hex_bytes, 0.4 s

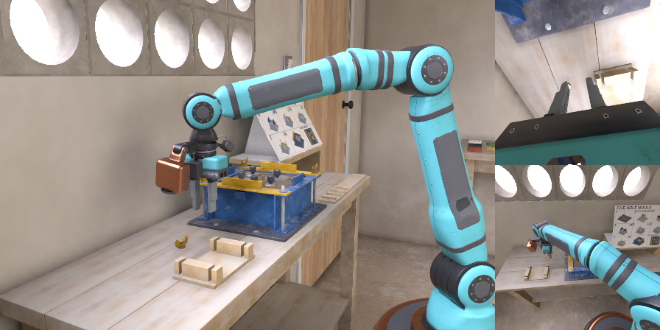R -105 296 984, 0 100 0, 88 0 -47, 33. Camera 385, 0 20 98, 100 1 0

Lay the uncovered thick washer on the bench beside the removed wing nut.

B2FB2E670800800800B3D
